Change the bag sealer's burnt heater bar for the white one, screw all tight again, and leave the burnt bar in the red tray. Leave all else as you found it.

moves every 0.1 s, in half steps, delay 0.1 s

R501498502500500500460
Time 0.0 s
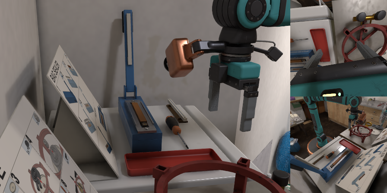C518 R546563409500600500535500406110

R498500520500498500460
R490504546500496503460
R480508584498488507469
R473514618494476512500
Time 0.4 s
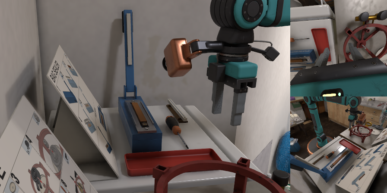C518 R544564414499600500537500407047

R466520638492464516500
R462522646489456519500
R461526645489450521500
R463526641484446522500
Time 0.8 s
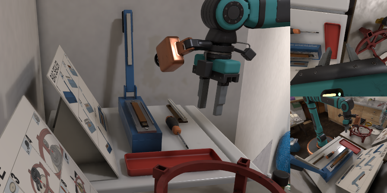C518 R538567436491599493556499417047

R465528637483442524500
R467528633480440523500
R467530630477438523500
R469532626475436520500
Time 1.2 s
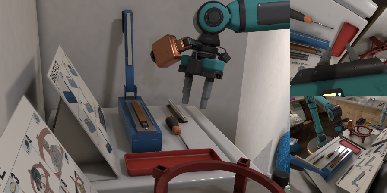C518 R533572458484596477580499440047

R472534623472434517500
R474536622473434514500
R476540618470432511500
R477542617469432509500
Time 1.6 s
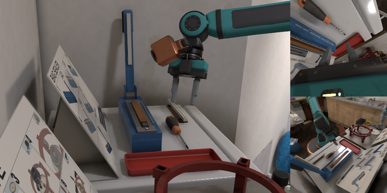C518 R528578477488590457596500472047

R480550614468432505500
R484556612466434502500
R487558594472442499500
R492554567479456499500
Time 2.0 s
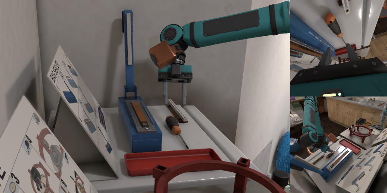C518 R524587495505580440600500508047

R497542538489472499500
R501530517
R502518506499494498500
hold
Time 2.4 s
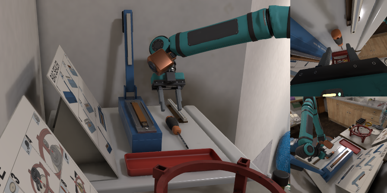C518 R524593501512577437598501520047

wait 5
R503496498
hold
hold
R504496499
hold
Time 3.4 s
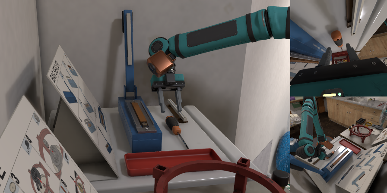C518 R524593500513577437598500520047

hold
hold
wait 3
R503516490
R503534485500498500500
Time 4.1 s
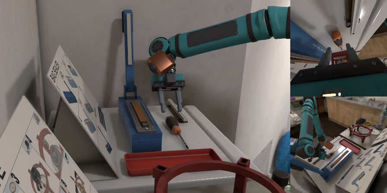C518 R524593500513577437598500520047

R505552483
R504556489
R502546496
R503532498
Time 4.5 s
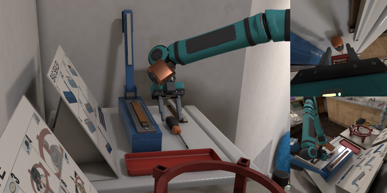C518 R524602498514576437598500521047

R502516499
hold
hold
hold
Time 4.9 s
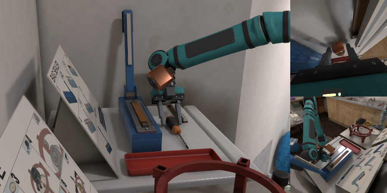C518 R524605498514577437598500521047

R503498500500500500497
hold
R503498500500500500497
hold
R502496499500500500497
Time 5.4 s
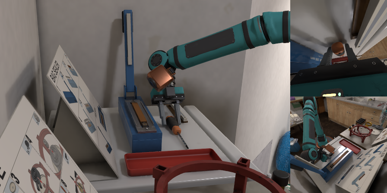C518 R524605498514576437598500521041

hold
R502496499500500500497
hold
R503498498500500500497
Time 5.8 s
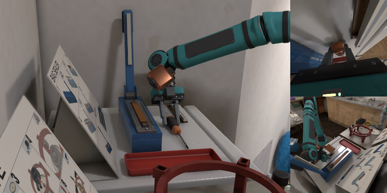C518 R524604498514576437598500521035

hold
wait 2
R502478499
R504454499500502500497
R510422500503510500508
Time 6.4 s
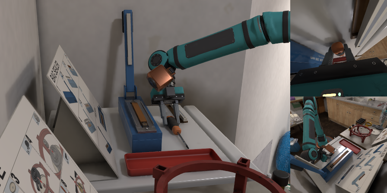C518 R524604498514576437598500521033

R520400497506520501500
R537390492511540501500
R552390485514558502500
R564398475518572501500
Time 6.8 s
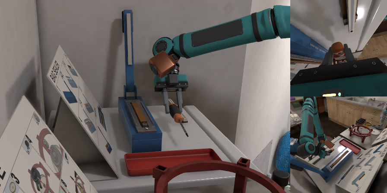C518 R527589498506579439600499508033

R570408463522580498500
R570420450522584496500
R566430438522586493500
R560438428521586491500
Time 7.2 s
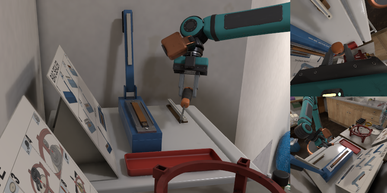C518 R538575492483586451594499465033

R551442419519586488500
R544446410517586486500
R533450403513586485500
R523454396512586483500
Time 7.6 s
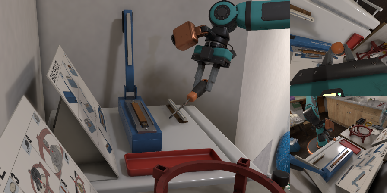C518 R546566479471592473567499426033

R513458393509586483500
R499462392507586479500
R488464390504586479500
R475468390501586479500
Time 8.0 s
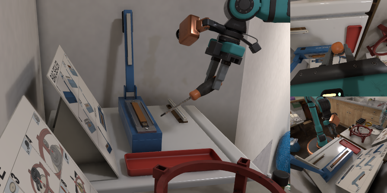C518 R547560462473596493525500403033

R465472393500588477500
R454474396497588477500
R444478399494588477500
R434482407491588479500
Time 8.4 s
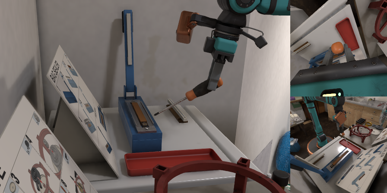C518 R542555445484599504477500403033

R425486411488588479500
R418488422485588481500
R412494429482588481500
R406500442480590485500
